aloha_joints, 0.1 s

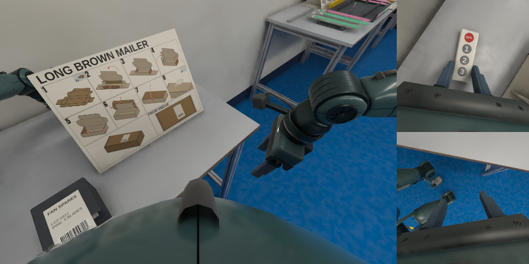R joints 109 57 -116 136 88 -60 11, 334 -149 128, 10 25 -96, 92 -39 -1, 69. L joints 82 49 -111 47 125 -44 -42, 627 447 19, 42 -21 -88, -44 -90 0, 37. Torso joints 376. Base. Head 0 50. Camera 106 0 500, 64 0 -77, 0 -100 0
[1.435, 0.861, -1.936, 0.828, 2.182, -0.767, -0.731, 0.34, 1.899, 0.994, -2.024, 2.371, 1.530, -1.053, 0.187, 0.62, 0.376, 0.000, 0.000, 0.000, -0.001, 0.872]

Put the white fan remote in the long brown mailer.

[1.432, 0.860, -1.932, 0.821, 2.185, -0.771, -0.737, 0.20, 1.899, 0.994, -2.024, 2.371, 1.530, -1.053, 0.187, 0.62, 0.376, 0.000, 0.000, 0.000, -0.001, 0.872]
